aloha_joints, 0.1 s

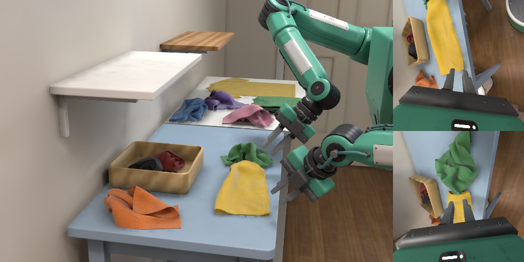R joints 110 -9 -112 119 -121 79 37, 424 141 879, 64 12 -76, -75 -12 -65, 22. L joints 95 114 -110 138 84 -41 -95, 383 409 862, 56 -36 -75, -67 34 -66, 20. Torso joints 537. Base. Camera 375 1408 1328, 19 -93 -31, -98 -21 1
[1.659, 1.981, -1.911, 2.417, 1.461, -0.707, -1.664, 0.18, 1.928, -0.163, -1.953, 2.071, -2.112, 1.383, 0.645, 0.20, 0.537, 0.000, 0.000, 0.000]

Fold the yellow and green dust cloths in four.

[1.663, 1.947, -1.804, 2.405, 1.587, -0.875, -1.617, 0.21, 1.955, -0.066, -1.902, 2.109, -2.008, 1.304, 0.484, 0.24, 0.536, 0.000, 0.000, 0.000]
